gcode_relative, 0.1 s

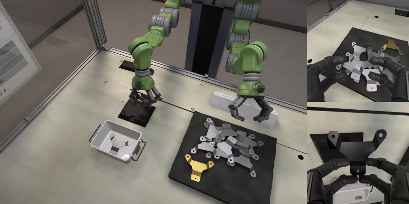R 761 -52 84, 27 14 -95, -6 99 13, 28, tips 18 -22 131, 18 22 131, -18 8 126, -18 -8 126. L 707 368 147, 71 28 -64, 37 -93 0, 46, tips 18 31 131, 18 -31 131, -18 -31 131, -18 31 131. Camera 1228 249 824, -53 -29 -80, -45 89 -3

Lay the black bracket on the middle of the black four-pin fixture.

T1 G91 G1 X6.8 Y-4.3 Z-0.2 A-0.6 B-1.3 C4.1 S13.5
T1 M100 (index) 0.0 1.9 0.9
T1 M100 (ring) 0.0 -1.6 0.6
T2 G91 G1 X0.0 Y0.0 Z0.0 A0.0 B0.0 C0.0 S45.9
